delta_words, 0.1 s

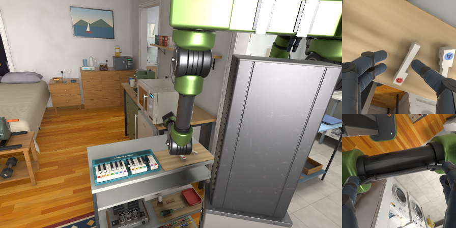R 521 30 825, 0 100 0, 15 0 99, 126, tips 0 -75 146, 12 74 147, -12 74 147. L 76 713 1140, 1 100 -3, 72 1 69, 38, tips 0 28 146, 12 -27 147, -12 -27 147. Base. Camera 1641, 2 38 92, 100 -6 0

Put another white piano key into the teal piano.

R right 0 L right 51 down 1 away 45 tipaway 1 ccw 8 close 1t500500500i500500500m500500500 B500500500
